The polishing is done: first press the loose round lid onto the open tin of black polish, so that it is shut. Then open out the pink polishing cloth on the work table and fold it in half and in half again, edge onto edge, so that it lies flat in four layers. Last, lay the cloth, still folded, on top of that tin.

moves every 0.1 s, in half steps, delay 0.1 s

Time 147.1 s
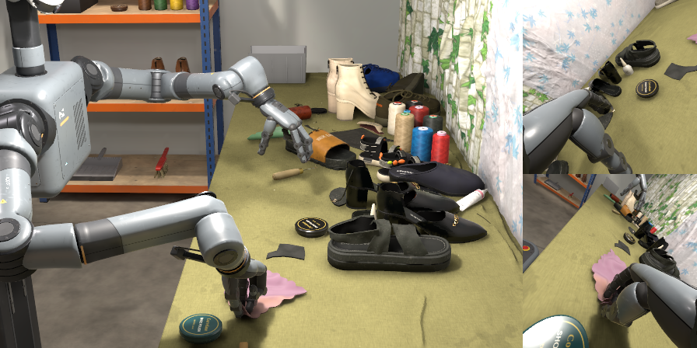C522 R491698568500600500543500590008t517536623i525564624m506558625r487541567e396648537 L515667702500600500408500540096t517513622i529394623m506393625r487460566e429641770

Rt500504500
R497516492498502502500t500504500m500501500
Rt500504500i500502500
Rt500504500m500501500
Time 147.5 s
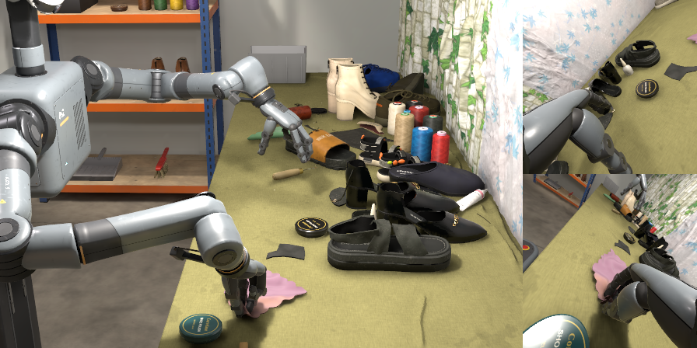C522 R491698568500600500543500590005t517541624i525565624m506560624r487541567e395648536 L515667701500600500408500540096t517513622i529394623m506393625r487460566e429641770

Rt500504500
Rt500505500i500502501
R499516494t501510496i500497500m500495499r500500499
R499516496t503522490i499490498m500488496r500500497
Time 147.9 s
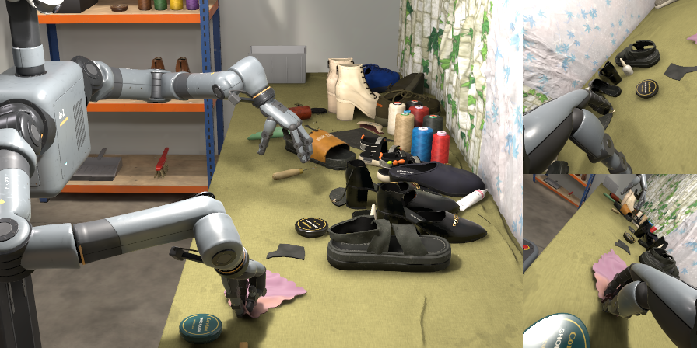C522 R491698567500600500543500590001t517546623i525566624m506561624r487541566e395648536 L515667701500600500408500540096t517513622i529394623m506393625r487460566e429641770

Rt505530483i499484495m500483492
Rt504527485m500484493r500500497
Rr500500497
hold
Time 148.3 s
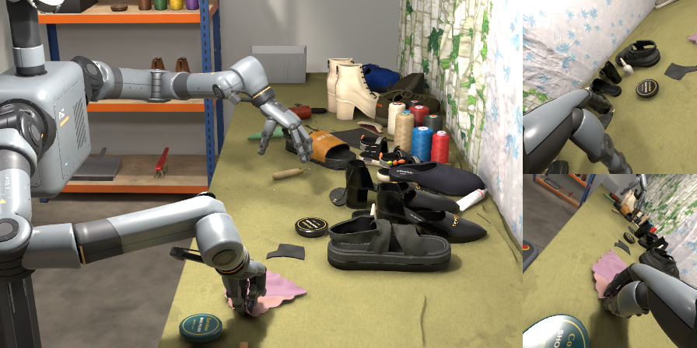C522 R491698568500600500543500590000t517548622i525565624m506560624r487541562e396648536 L515667702500600500408500540096t517513622i529394623m506393625r487460566e428641770

Rr500500497
Rr500500497
hold
Rr500501497
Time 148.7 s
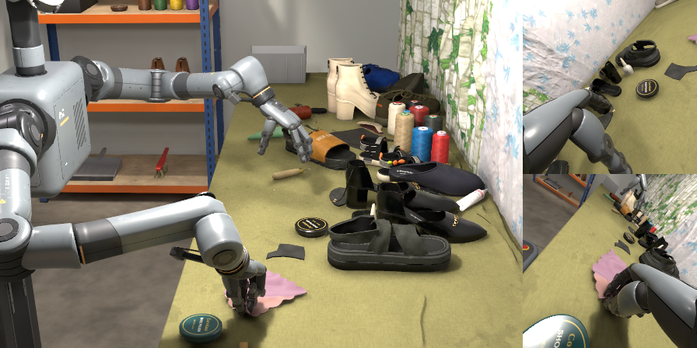C522 R491698568500600500543500590000t517548622i525565624m506560624r487541559e396648536 L515667702500600500408500540096t517513622i529394623m506393625r487460566e428641770

hold
R497512494
R497504494r500501499
R499490496
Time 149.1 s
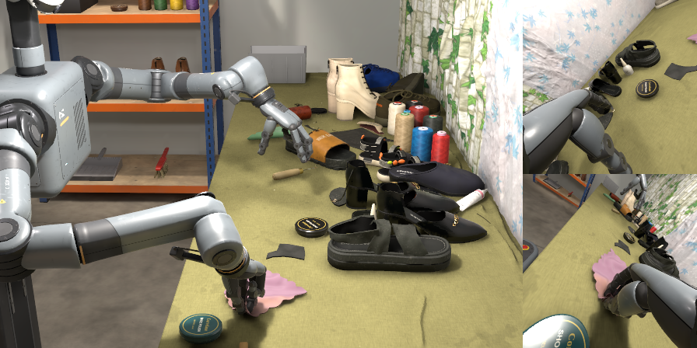C522 R491698567500600499543501590000t517548622i525564624m506560624r487542557e395647536 L516667701500600500408500540096t517513622i529394623m506393625r487460566e429641770

R502468500498502502500r500501499
R513448510498508500500
R525442522500516500500
R535450527498522502500
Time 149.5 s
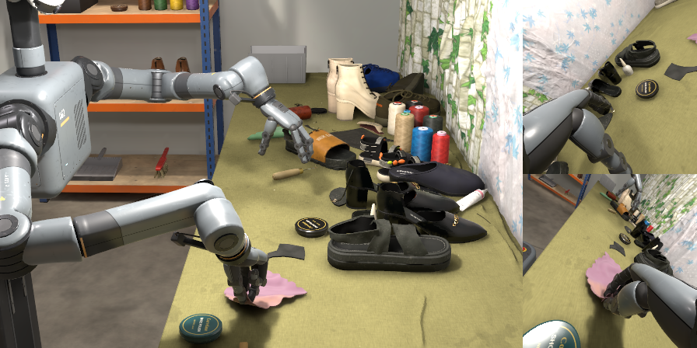C522 R494688569500600499549501587000t517548622i525564624m506559624r486543556e397645536 L516667701500600500408500540096t517513622i529394623m506393625r487460566e429641770

R540464530493526505500
R536474529491524505500
R527482522491518505500
R516490514495512503500
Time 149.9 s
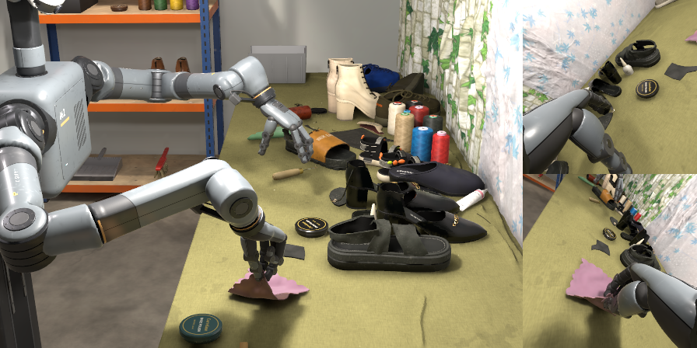C522 R501682575495600493563509577000t517548622i525564624m506559624r486543556e405643538 L516667701500600500408500540096t517513622i529394623m506393625r487460566e428641770

R507496505e506494501
R502500500500502498500e500492498
hold
hold
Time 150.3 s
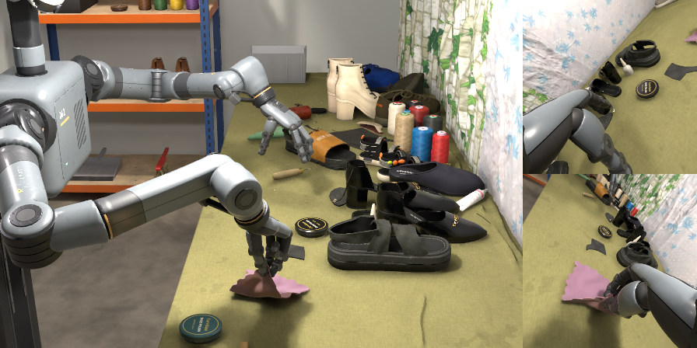C522 R502682576495600493565509575000t517548622i525564624m506559624r486543556e406642538 L516667701500600500408500540096t517513622i529394623m506393625r487460566e429640770

hold
hold
R511502508497504504500
R526504518495510505500
R543508528491516507500
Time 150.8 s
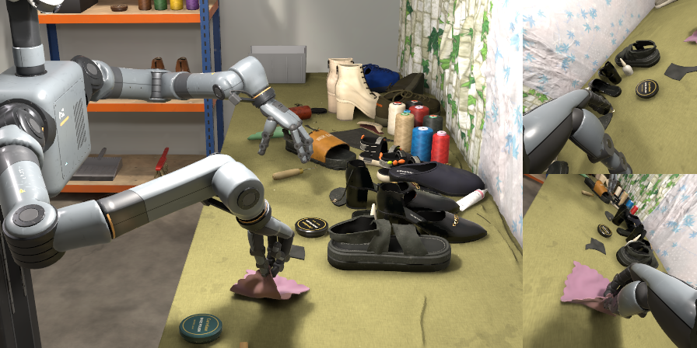C522 R505682577492599492567512573000t517548622i525564624m506559624r486543556e409642539 L516667701500600500408500540096t517513622i529394623m506393625r487460566e429640770

R552512533488522511500
R552518533488524513500
R548528533488524513500
R543538528490522513500
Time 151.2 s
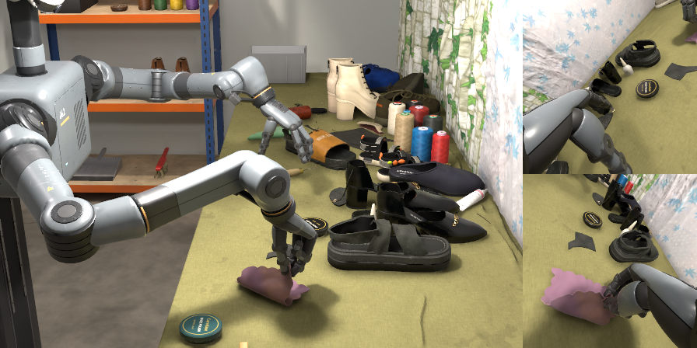C522 R515687584480597485577524559000t517548622i525563624m506559624r486543556e423644548 L516667701500600500408500540096t517513622i529394623m506393625r487460566e428640770

R535542523490520513500
R532538520491518509500
R528530518493512505500t504526486i499488496
R522518515497506504500t503515492i499492498m500491496r500499502
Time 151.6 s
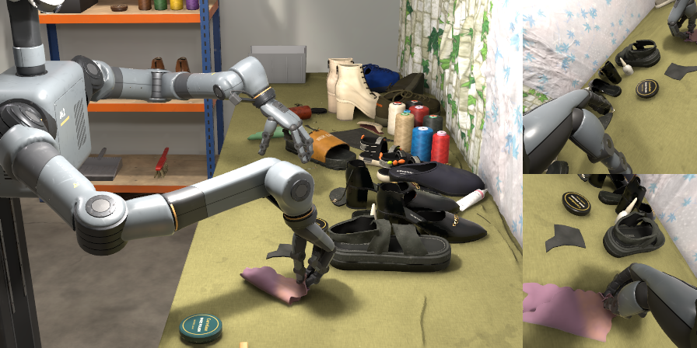C522 R522695589471594483581534547000t517548622i525563624m506559624r486543556e433646558 L516667701500600500408500540096t517513622i529394623m506393625r487460566e428640770

R515508510t501493499i500501500m500502499r500499505
R507504505t500478501i501506501m500510500r500498509
Rt499475501i501507501m500512501r500499508
Rt499479501i501506501m500510501
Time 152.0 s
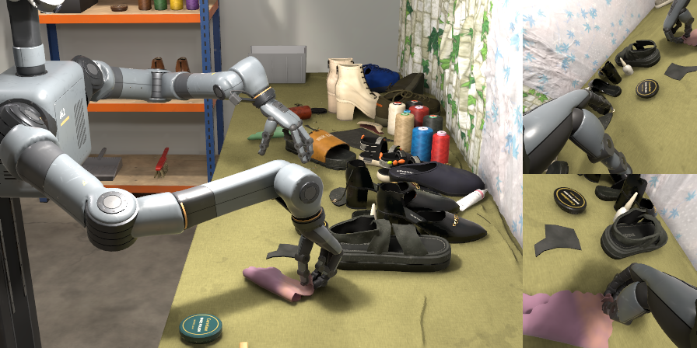C522 R525696590470594483582535546025t517527623i526569624m506568624r487541565e435646560 L516667701500600500408500540096t517513622i529394623m506393625r487460566e429640770

Rt500491501m500504501r500500503
R500498500501500496500t500499500
R504498501503500492500
R511498506510500485500t500501500m500499500
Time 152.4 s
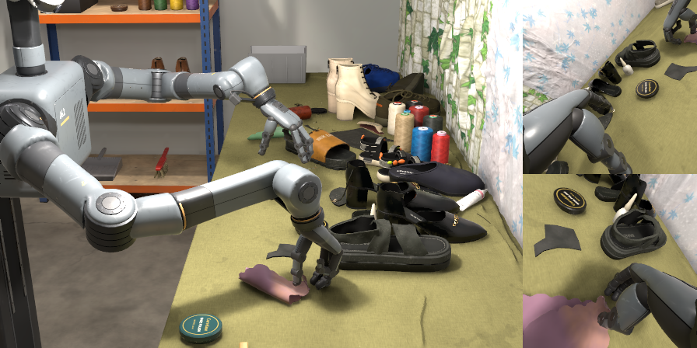C522 R525696590472595484583532547031t517523623i526570625m506571625r487541567e434646559 L516667701500600500408500540096t517513622i529394623m506393625r487460566e429640770

R520496513513500478500
R530494516511502477500
R534490521511504481500t500497500i500503500m500503500
R522478513508520485500
